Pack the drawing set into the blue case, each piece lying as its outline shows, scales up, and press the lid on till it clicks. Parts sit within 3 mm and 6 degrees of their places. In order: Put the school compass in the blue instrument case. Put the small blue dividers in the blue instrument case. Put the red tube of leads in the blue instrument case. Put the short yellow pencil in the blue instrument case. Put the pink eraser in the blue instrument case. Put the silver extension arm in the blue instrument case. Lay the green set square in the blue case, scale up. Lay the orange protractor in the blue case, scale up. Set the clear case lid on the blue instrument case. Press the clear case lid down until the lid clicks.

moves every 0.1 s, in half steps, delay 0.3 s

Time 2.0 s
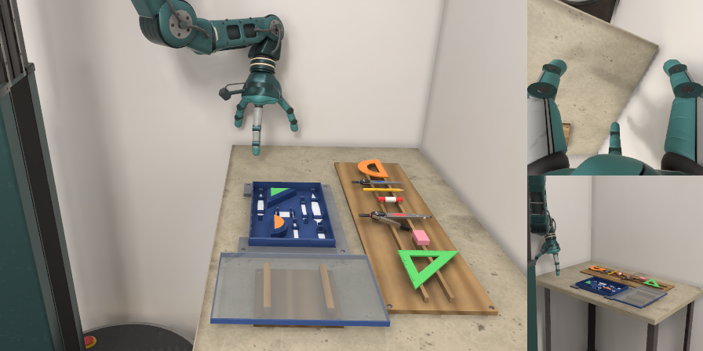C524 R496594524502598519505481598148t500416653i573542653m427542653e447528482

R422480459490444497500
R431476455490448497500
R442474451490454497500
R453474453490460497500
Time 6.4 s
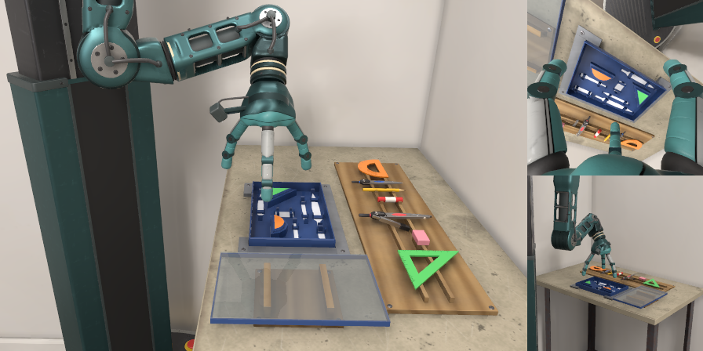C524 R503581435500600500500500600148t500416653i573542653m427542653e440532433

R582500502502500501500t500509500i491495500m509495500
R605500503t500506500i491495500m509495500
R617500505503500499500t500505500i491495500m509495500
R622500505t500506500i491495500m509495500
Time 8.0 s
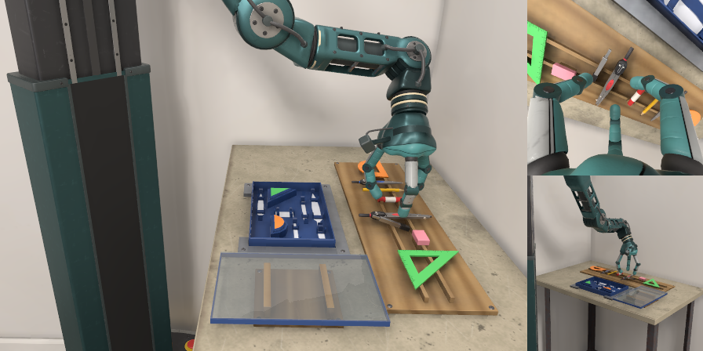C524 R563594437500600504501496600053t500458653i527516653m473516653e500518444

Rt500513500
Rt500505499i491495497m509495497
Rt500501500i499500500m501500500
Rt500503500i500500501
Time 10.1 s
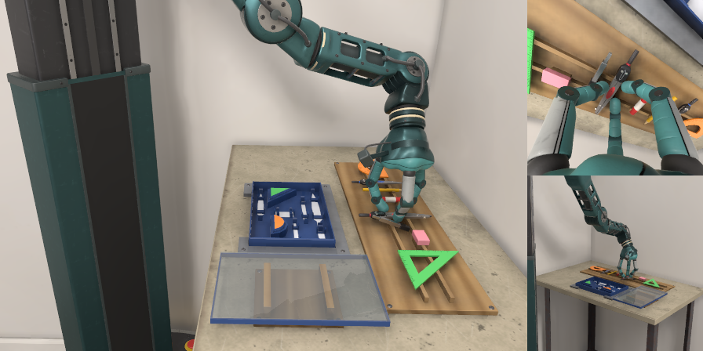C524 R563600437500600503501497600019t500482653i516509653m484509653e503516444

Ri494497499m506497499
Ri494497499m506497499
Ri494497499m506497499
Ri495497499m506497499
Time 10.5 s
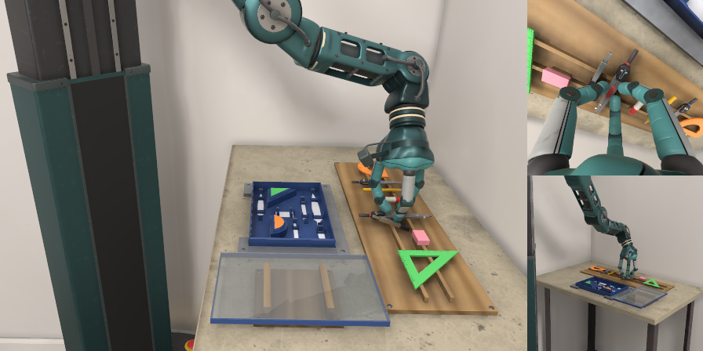C524 R563600437500600503501497600014t500480653i511507653m488507653e503516444

Ri495497499m506497499
Rt500506498i495497497m505497497
Rt500509496i493496495m508496494
R498502499
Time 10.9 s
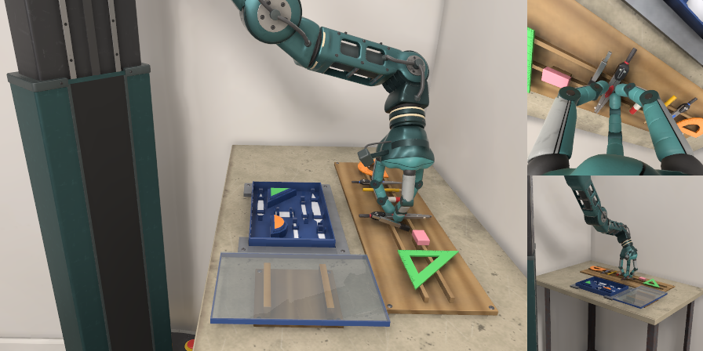C524 R563600438500600504501496600009t500479654i507504653m492505654e503516444

R498498499t500508497m507496496
R498492499
R500484500t500505498i493496496m507496496
R500478500t500506497i492495495m509495495
R500478500i491495494m510494494
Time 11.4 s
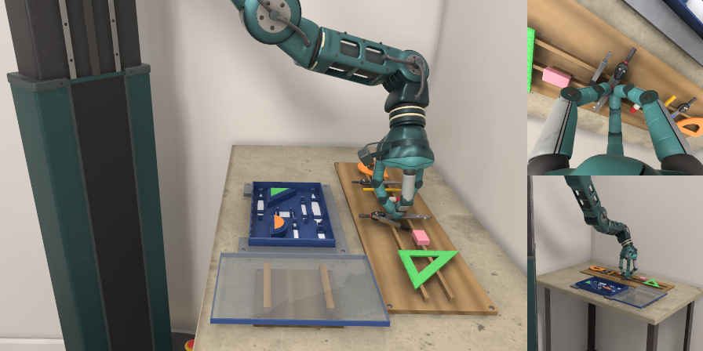C524 R563599437500600503501497600004t500484652i506503652m493504652e502516444

R500484500t500507497i490494494
R500492500
hold
hold
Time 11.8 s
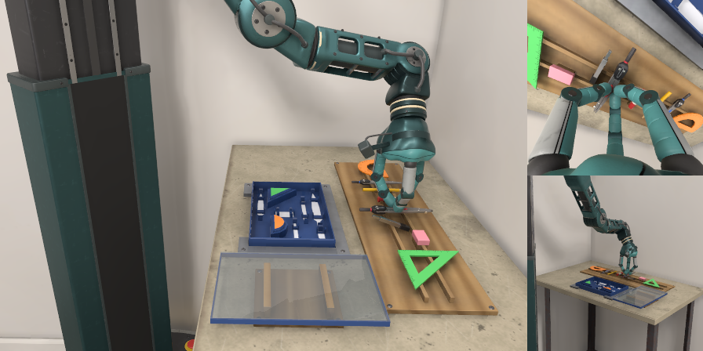C524 R563595437500600503501497600003t500484652i506503651m494504652e500518444

hold
R493492501501492498500
R484488505501480498500
R465490511500462496500
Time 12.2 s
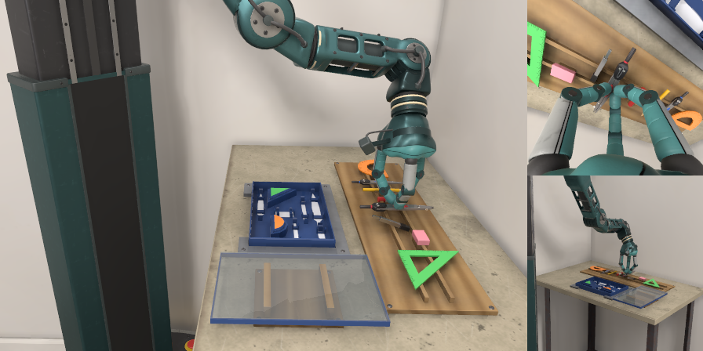C524 R563594437500600503501497600003t500484652i506503652m494504652e500518444

R450494514500442491500
R434500518499426488500
R426500520498418487500
R424500519496414486500
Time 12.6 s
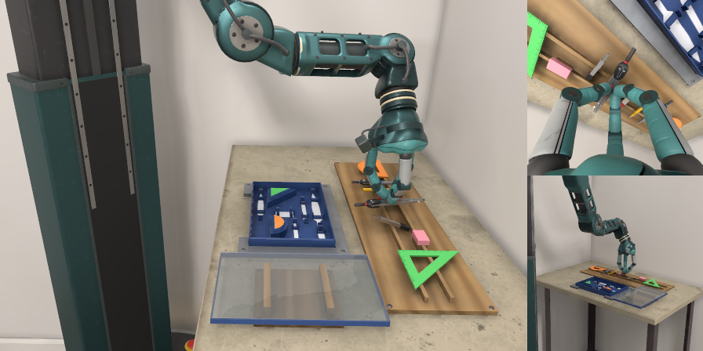C524 R556593439503600504473497596003t500484652i506503652m494504652e486526442

R426500520496412486500
R427500523495412488500
R428502521493414487500
R434510518493424487500
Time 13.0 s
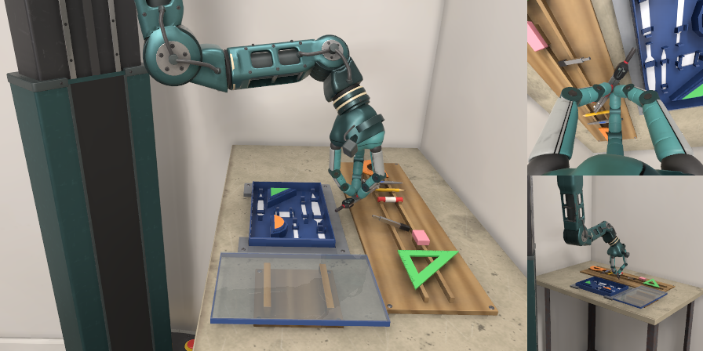C524 R541593444509599505422504562003t500484652i506503652m494504652e457533438

R445518514493436487500
R468524510495460493500
R487526502499482497500
R497526501
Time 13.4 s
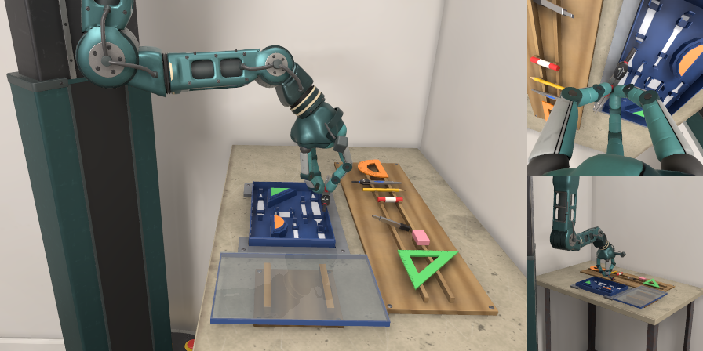C524 R526595448515599506401515506003t500484652i506503652m494504652e437531433

R500524500
R502518501
R500512500
hold
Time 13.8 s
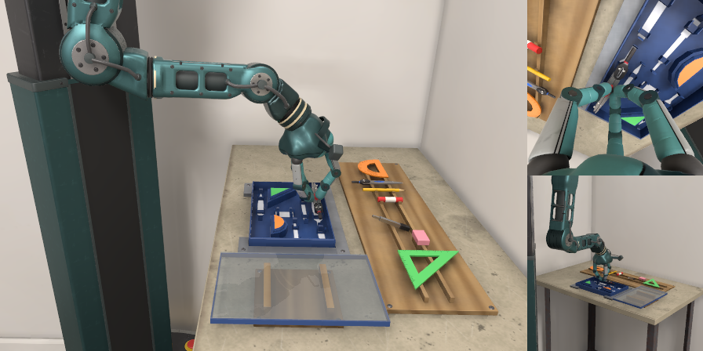C524 R525600449515599507401515501003t500484652i506503652m494504652e435531433

hold
hold
Rt500506497i492495495m508495495
Rt500503499i499499498m502499498
R500500500t500500501i506503500m495503500
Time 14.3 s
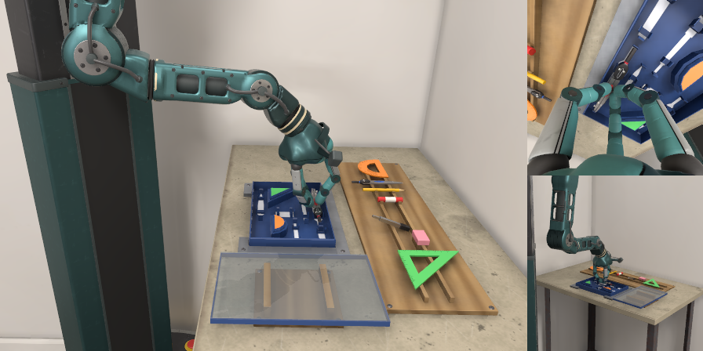C524 R525601449515599507401515502003t500484652i506503652m494504652e436531434

Rt500499501i508505501m492505501
Rm493504501
hold
hold
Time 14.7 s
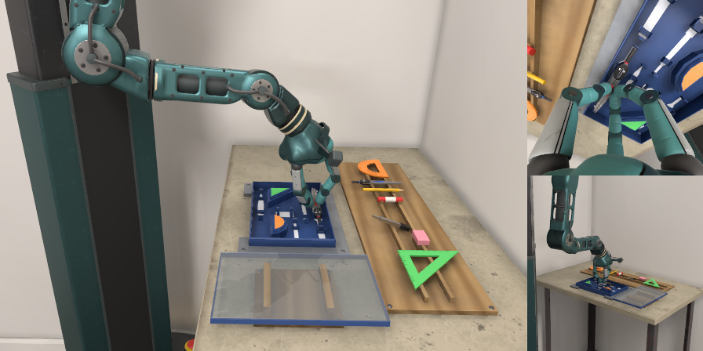C524 R525601449515599507401515502006t500485652i508505651m492505652e436531434

hold
R500496500
R500488500
R500476500
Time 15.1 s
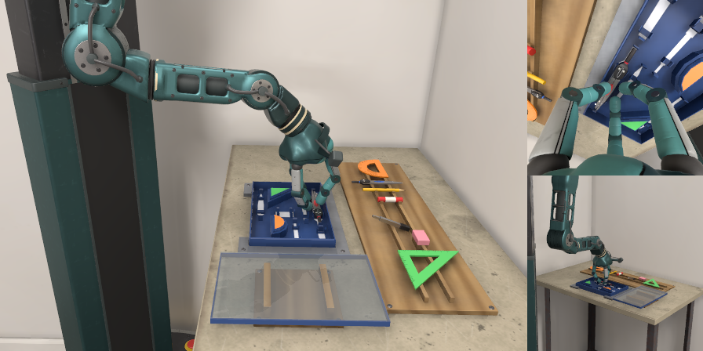C524 R525601449515599507401515502016t500484653i514508653m486508653e436531434

R500466500
R509470500495500509500
R525482500489500526500
R529490501487500529500
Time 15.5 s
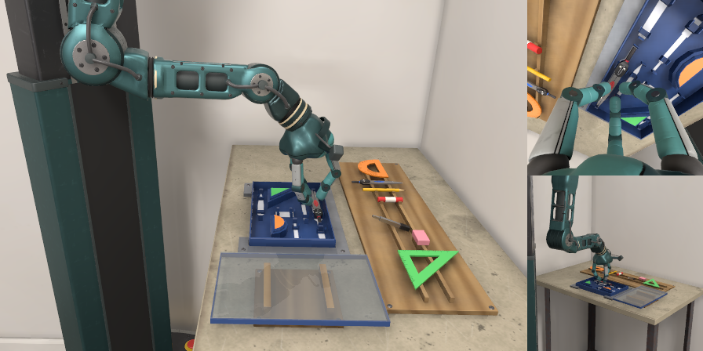C524 R525597449515599507401515502016t500484653i514508653m486508653e435531433

R517496502
R504500500497500505500
hold
hold
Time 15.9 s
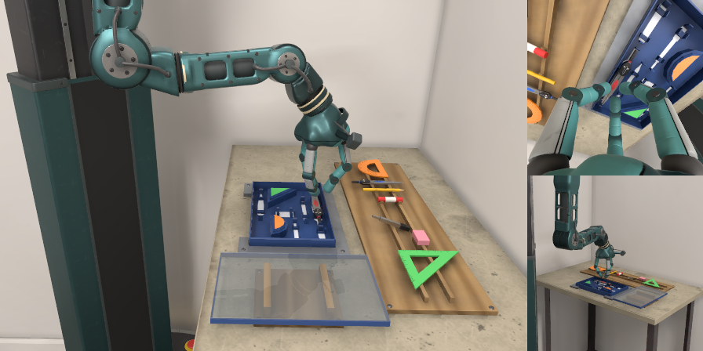C524 R529594449500600500400500501016t500484653i514508653m486508653e446533435

R501488503t500497500i503502500m497502500
R511478508500504500500
R533470524500514500500
R553470541499524502500
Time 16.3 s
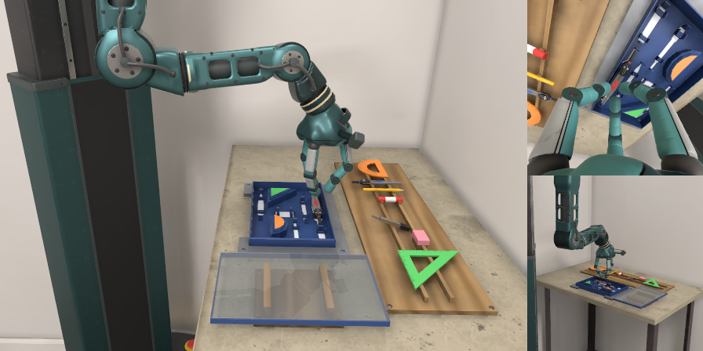C524 R529592449500600500400500501019t500482653i515509653m484509653e447533435

R570478557496532503500
R580488567496538503500
R587496571497540501500
R587500571497540501500
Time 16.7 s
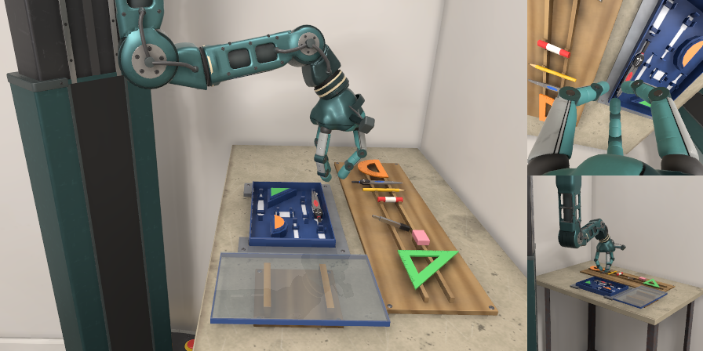C524 R541587458498600498402499521023t500481653i517510653m483510653e460532439

R577504563497536501500
R563508551497530501500
R536516530498518499500
R513518514500508500500
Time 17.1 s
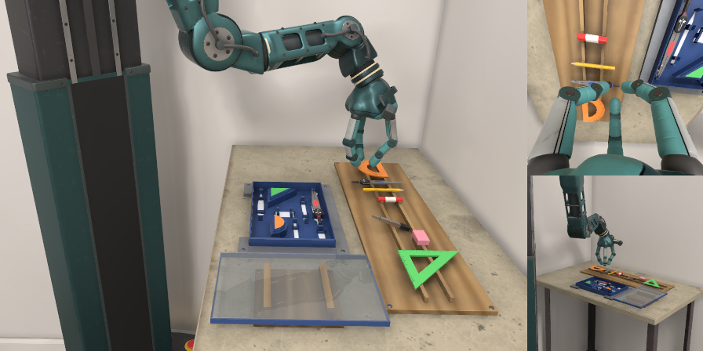C524 R557587471497600497411498545023t500481653i517510653m483510653e484525452

R499514502
hold
R499502497
hold
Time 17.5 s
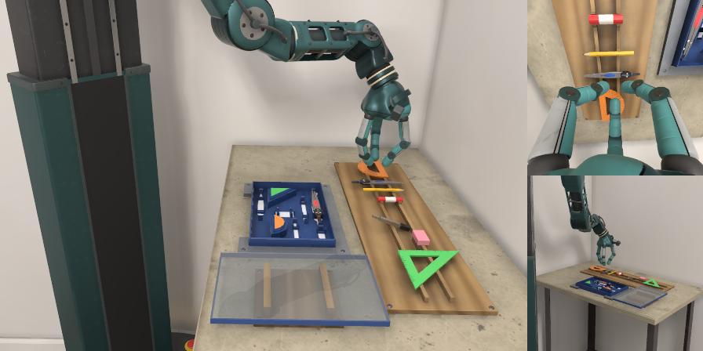C524 R562590476496600497415498552023t500481653i517510653m483510653e492520457

R501502498
R502506492
R502510483
R503518481
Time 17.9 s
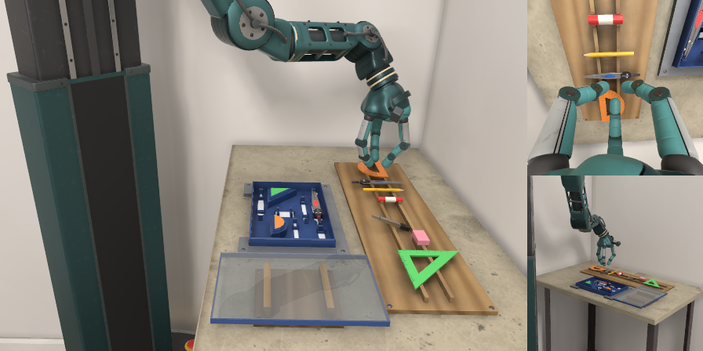C524 R562591475496600497415498552023t500481653i517510653m483510653e492520457

R501524485501500498500
R501526489
R501528494
R501524498
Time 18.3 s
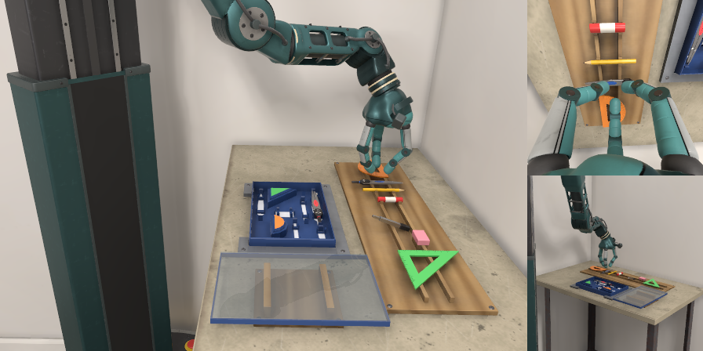C524 R563594472496600497415499552023t500481653i517510653m483510653e492521455

R500518500
R500508500
hold
hold
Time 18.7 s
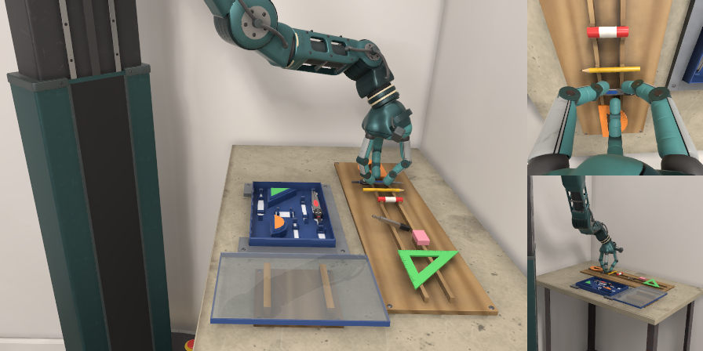C524 R563600471497600497415499552023t500481653i517510653m483510653e493520456

Rt500504500i497498500m503498500
Rt500506500i495497500m505497500
Rt500506500
Rt500506500i495497500m505497500
Rt500506500i495497500m505497500
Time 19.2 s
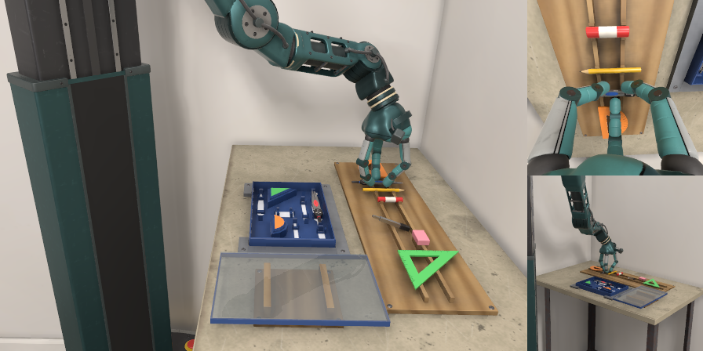C524 R563600471497600497415499552018t500484653i515509653m485509653e493520456

Rt500506499i495497499m501500499
Rt500507499i494497499
Rt500503499i496498498m505497498
Rt500504497i494496496m510494496
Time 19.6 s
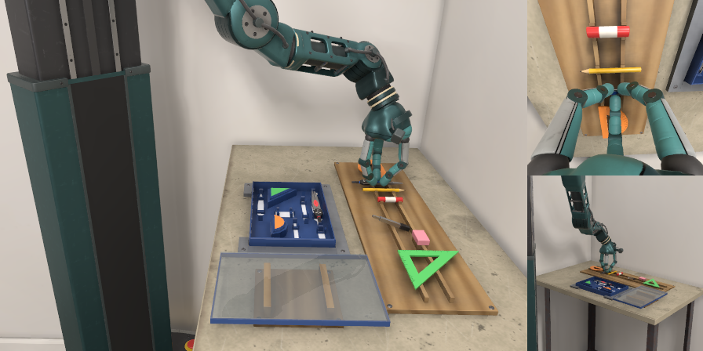C524 R563600471497600497415499552008t500490653i511506653m487507654e493520456

Rt500505496i492496495m511493495
Rt500506496i491495494m511494494
R500500500t500507496i491495494m512493493
R500494500i490494494m514492493
